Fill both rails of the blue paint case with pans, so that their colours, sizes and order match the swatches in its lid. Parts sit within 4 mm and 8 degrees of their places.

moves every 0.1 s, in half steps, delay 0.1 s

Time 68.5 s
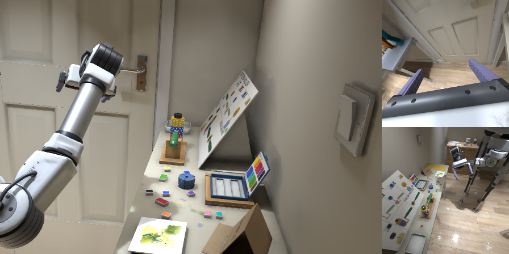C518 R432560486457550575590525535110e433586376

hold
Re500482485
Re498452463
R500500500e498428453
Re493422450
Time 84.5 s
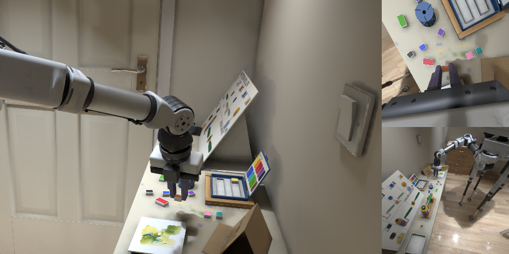C518 R505605436511594531596498471018e428524369

R575498569498486494500
R575500569500486494500
R575500569500488494500
R574502567498488494500
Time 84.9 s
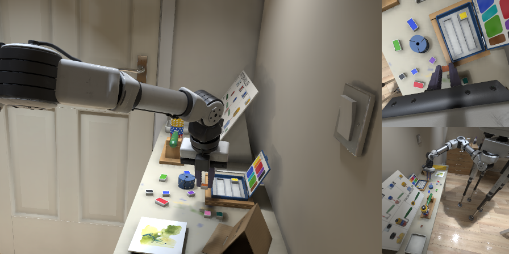C518 R521604451511594531598495482018e445529380

R574502565498488494500
R569504562498488494500
R560508554498488494500
R543514538
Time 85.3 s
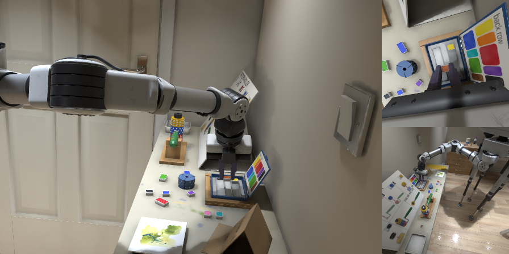C518 R537605465511594531599491491018e459534395

R524516520501498498500
R510510508501498498500
hold
hold
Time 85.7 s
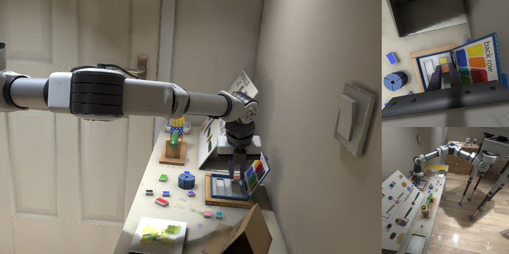C518 R543608471511594532599490495018e463538402

hold
hold
R499508498
R498516501
R498516501
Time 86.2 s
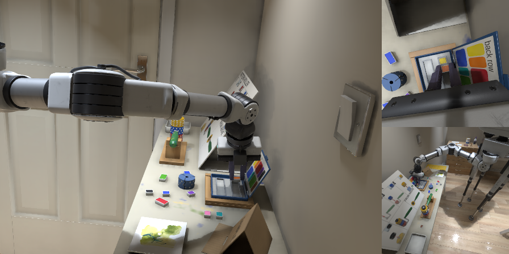C518 R543609471512594532599489495018e463538402

R498510501
R496506501
R494504502
R497504503499500504500
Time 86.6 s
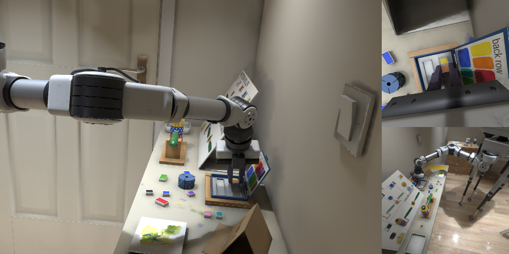C518 R542611471512594532599489495018e463539401

R501504504500500508500
R501504504500500508500
R501504502
R501502502501500502500
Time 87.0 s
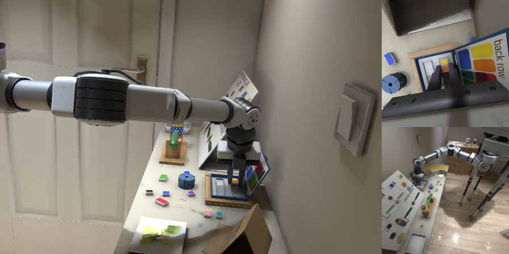C518 R542612472507595532600494495018e465541403

hold
hold
R500502500500500500514
R500502500500500500504
hold
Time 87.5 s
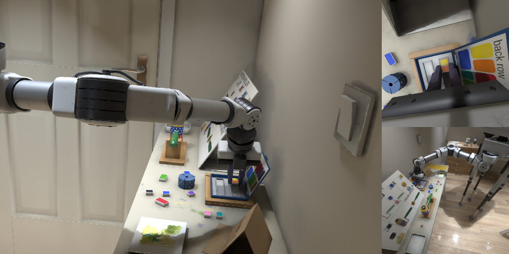C518 R542612472507595532600495495018e465541404

hold
hold
hold
R502496499
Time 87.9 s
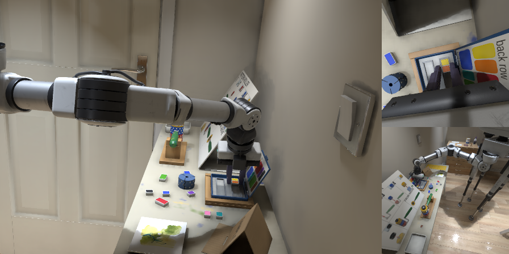C518 R542612472506595532600495495022e465541404

R502482499500502500500
R498466499500508500500
R476460494498530501500
R452464490499554502510
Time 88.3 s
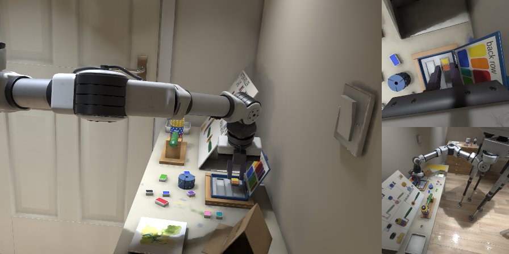C518 R542607471508595532599495490022e464539403

R436478484499566504500e455416463
R430494479499570504500e453428465
R429502476499570504500e456460458
R433502473501570504500e461488455
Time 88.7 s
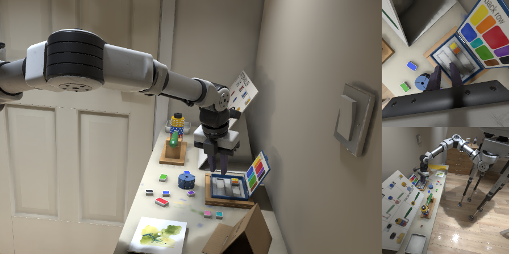C518 R528603468520595523583497444029e455523395

R434500470501570502500e465504454
R434500470501570502500e472520456
R435500468501572502500e476520463
R437500465501572502500e476522465
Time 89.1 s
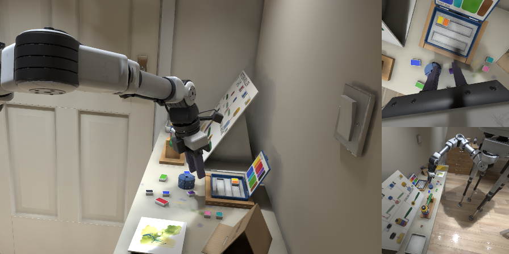C518 R513603462528595511544498410032e447523385

R437500465500572500500e479506477
R437502465500570500500
R438502463502570499500e482496486
R442502460502570499500e484518479
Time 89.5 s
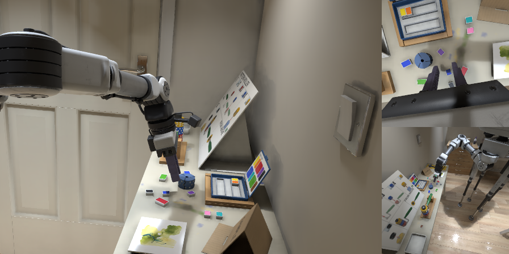C518 R499603454531595496492498400032e442524380

R459508457502568499500e490516486
R480516458500560500500e497506495
R494522471500544500500
R502524485500528500500
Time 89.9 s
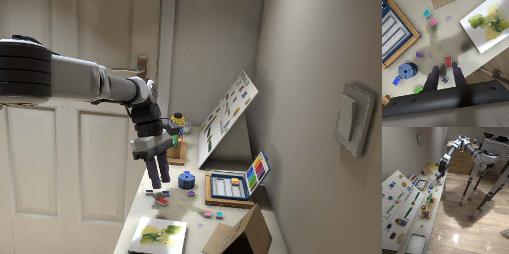C518 R492605445527595483448500415032e440526376

R505514495
hold
hold
hold
hold
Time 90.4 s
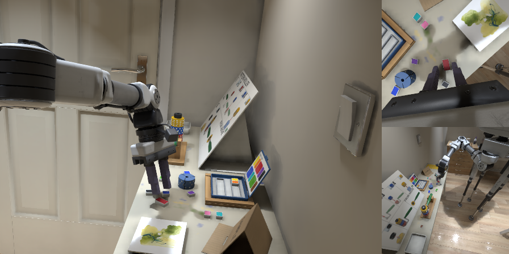C518 R492608444526595481441500419032e441528377

R502514499500502500500
R501524498500502500496
R503528497
R503524495
